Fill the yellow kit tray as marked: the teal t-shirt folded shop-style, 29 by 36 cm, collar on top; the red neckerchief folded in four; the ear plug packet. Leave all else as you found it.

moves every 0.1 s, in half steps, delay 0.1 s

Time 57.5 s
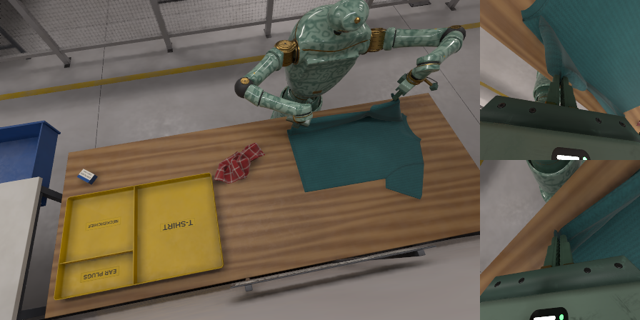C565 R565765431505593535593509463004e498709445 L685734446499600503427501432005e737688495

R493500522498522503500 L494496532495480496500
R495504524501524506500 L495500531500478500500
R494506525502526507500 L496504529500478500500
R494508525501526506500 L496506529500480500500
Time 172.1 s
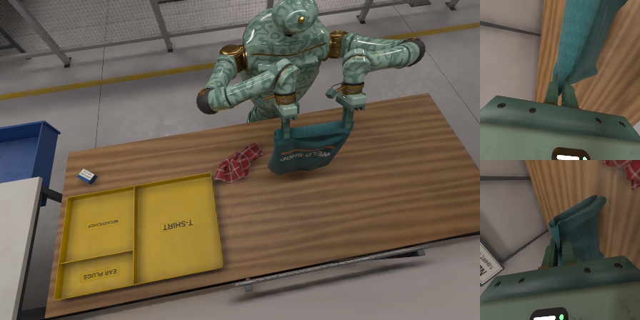C565 R528684359509585448486553584009e455670390 L585684368508585447486553584008e639655429

B506431499
B506431499
B506431499
B506431498
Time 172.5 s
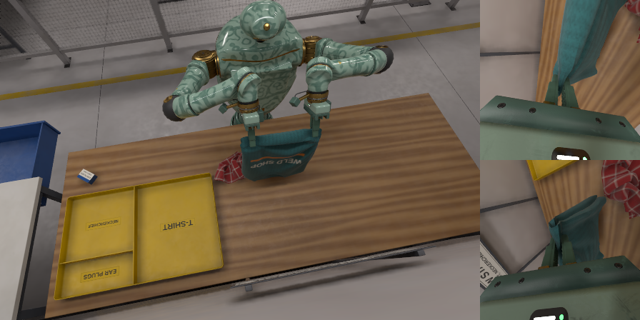C565 R497684351508585448487553584009e425670383 L554684360508585447487553584008e609655421

B506432498
B506433499
B506434499
B506435499
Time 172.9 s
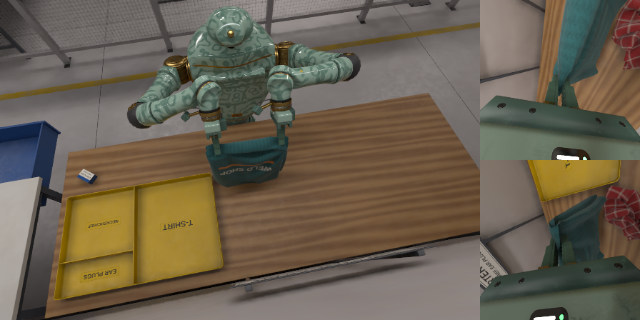C565 R467684344508585447487553584009e396670376 L525684353508585447487553584008e579655413

B506436499
B505438499
B505440499
B505442499
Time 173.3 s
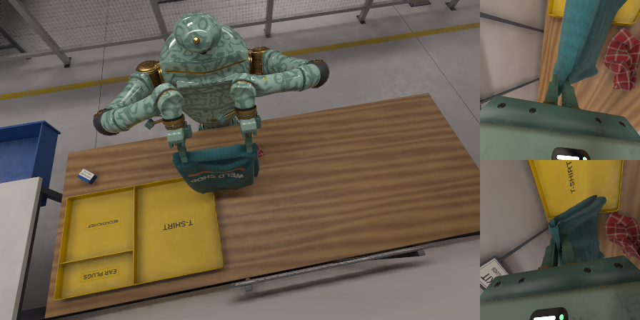C565 R439684337508585448487553584009e368670370 L497684346508585447487553584008e552655406

B505444499
B505446499
B505449499
B504452499
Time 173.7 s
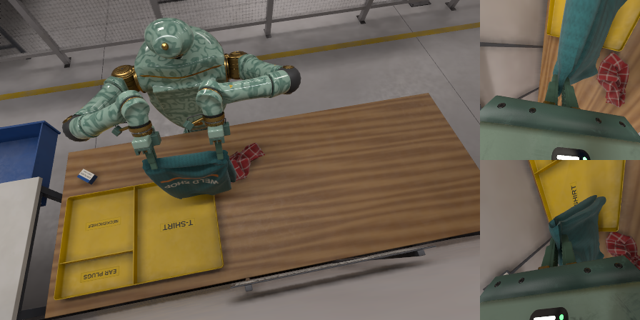C565 R415684331508585447487553584009e344670364 L472684340508585447488553584008e528655400

B504455499
B504458499
B503461499
B503464499
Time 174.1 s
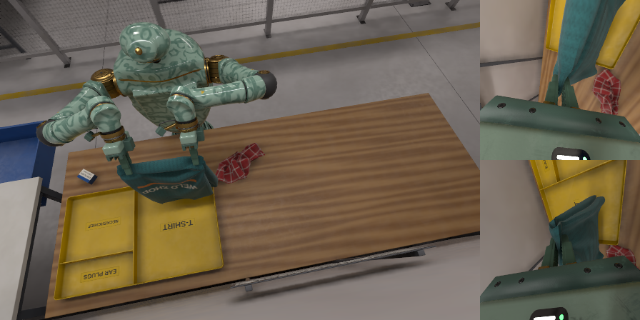C565 R395684327508585447488553584009e326670360 L453684335508585447488553584008e510655395

B503468499
B503472500
B502476500
B502479500
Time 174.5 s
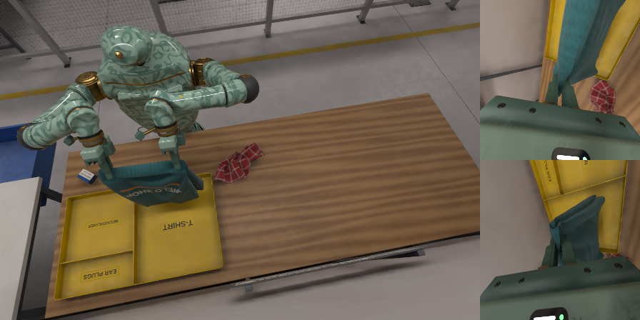C565 R382684324508585447488553584009e313670357 L439684332508585447488553584008e497655392

B501483499
B501487499
B501491500
B501495500
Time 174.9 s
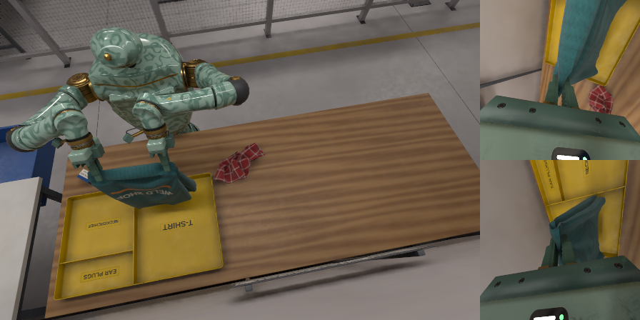C565 R375684322508585447488553584009e307670356 L432684331507585447488553584008e491655391

hold
hold
hold
hold
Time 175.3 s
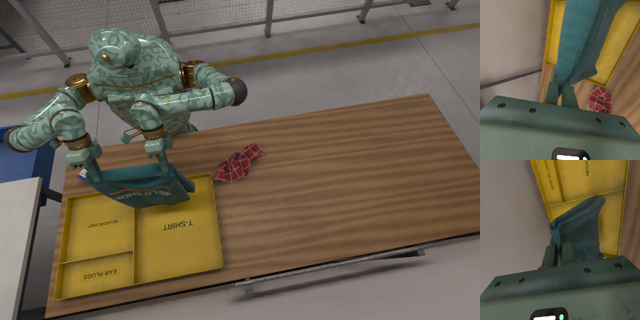C565 R374684322507585447488553584009e306670356 L432684330507585447488553584008e490655391

hold
hold
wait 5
R507500483497500500500 L506500485497500500500
R516500465496498499500 L515500466496498499500
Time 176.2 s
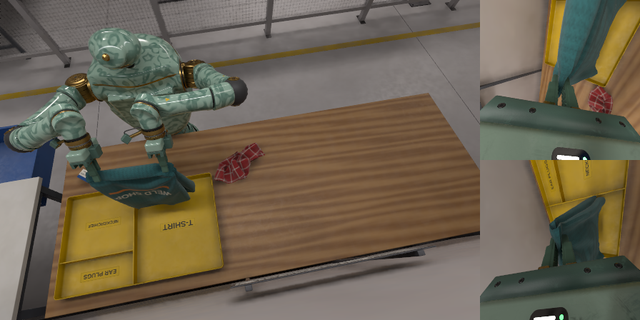C565 R375684321507584447488554584009e307671355 L432684329507584447488554583008e491656390

R523502448491498499500 L521504451493498500500
R526502437490498497500 L524504443488498499500
R527504436490498497500e546548484 L526504440488498499500
R526504437488498499500 L524504440490498497500
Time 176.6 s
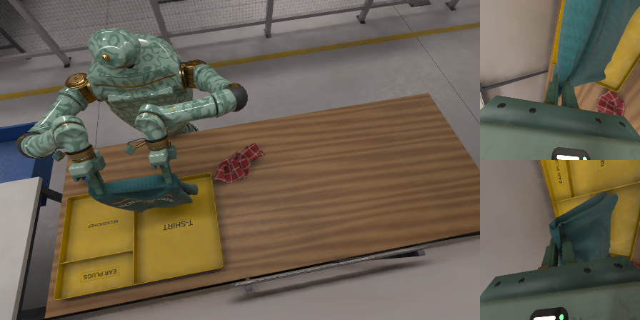C565 R380685308509582443488558581009e316679352 L437685317509581442488559580008e490661387

R525504439487496498500 L522504442490496497500
R525504439487496498500 L522504442488496499500
R524504440487498498500 L521506444488498499500
R522504442487498498500 L520508445488498499500
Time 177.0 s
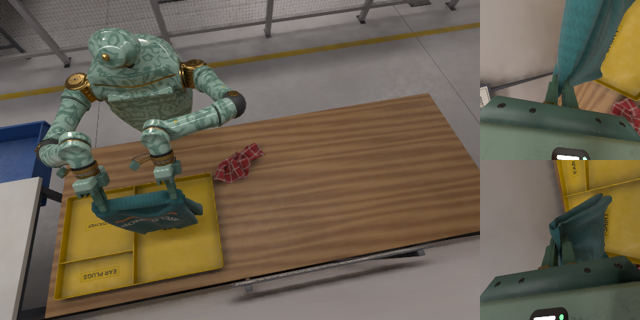C565 R385687294511577437487564576009e325687351 L442687304511577437487564575008e489666384

R521506444487498498500 L519508447488498499500
R520508445487500498500 L519506447488500499500
R520506445487500498500 L518508444488500499500
R523508445490500497500 L518510444488500499500
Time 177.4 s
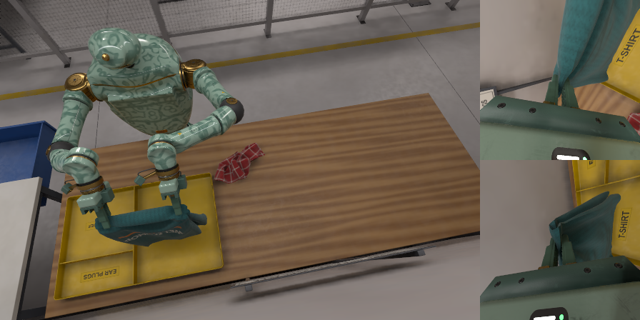C565 R390690281512572431487570571009e332689351 L447690291513572431487570571008e486671381

R520510445490500497500 L519512447488500499500
R518510449487500498500 L518512449488500499500
R518508451487500498500 L514512451488500499500
R516508455488500496500 L513512455490500497500
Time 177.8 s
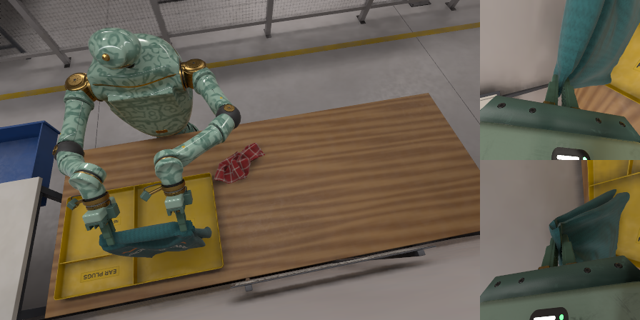C565 R394693269513567427488574566009e338688351 L451693280513567427488575565008e483676378

R512510459488500496500 L509512460490500497500
R509510464490500497500 L508510466488500499500
R507510470491498499500 L505510469490500500500
R506510472493500500500 L506512472493500500500
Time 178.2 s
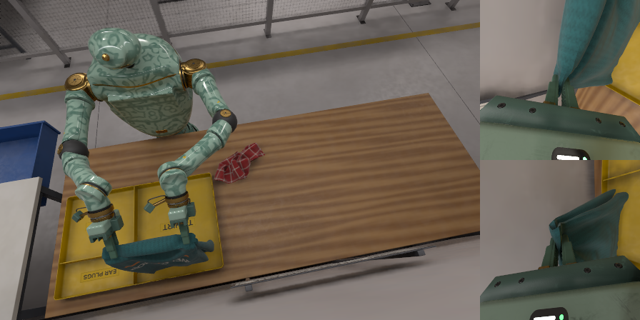C565 R396696261514562423489579561009e342688352 L453696271514561422489579560008e480679376

R506510475494500498500 L503512475494500498500
R505510476494500498500 L502512477
R503512482494500498500 L503514482496500499500
R503512490 L501514488496500499500
